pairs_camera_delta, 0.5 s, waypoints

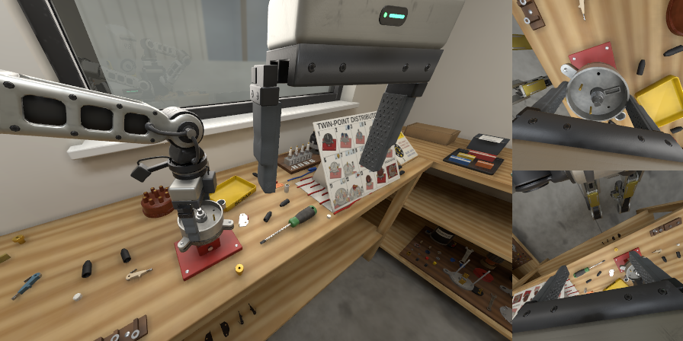R 67 -4 167, 0 86 51, -95 16 -26, 110. L -129 106 399, 0 86 52, -4 -52 86, 100. Base. Head -18 31. Camera 414, 0 -86 -51

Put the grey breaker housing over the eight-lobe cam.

R: position x=-1 y=+0 z=+0 | L: position x=+0 y=+2 z=+1 rotation rx=+0.1 ry=+0.1 rz=+0.0 grip=+10 | base forward=+0 left=+0 turn_left=+0.0
